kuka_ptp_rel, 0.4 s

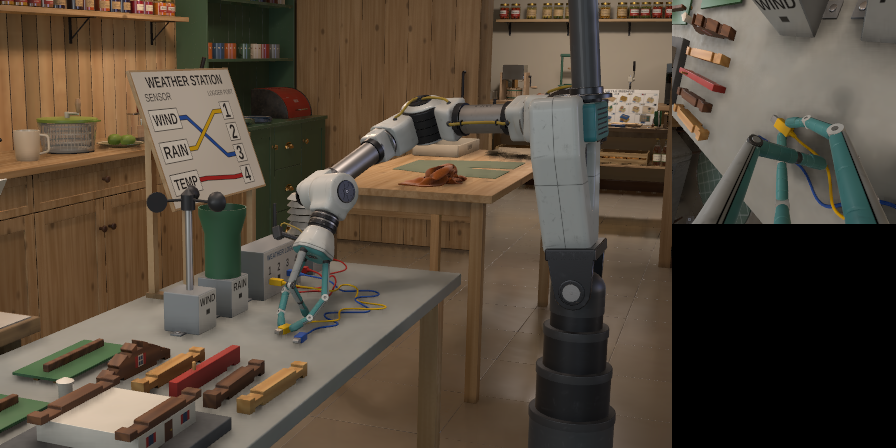R joints 94 21 -113 90 -81 33 -18, 530 173 780, 9 56 -82, -13 -81 -57, 40, tips 0 53 154, 12 2 201, -13 3 201. Torso joints 285. Base. Camera -299 1773 1305, 41 -90 -18, -91 -41 1

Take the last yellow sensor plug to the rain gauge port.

PTP_REL {A1 9.85, A2 -1.26, A3 -5.24, A4 6.50, A5 -11.20, A6 -3.61, A7 30.26}
GRIP(24.7)
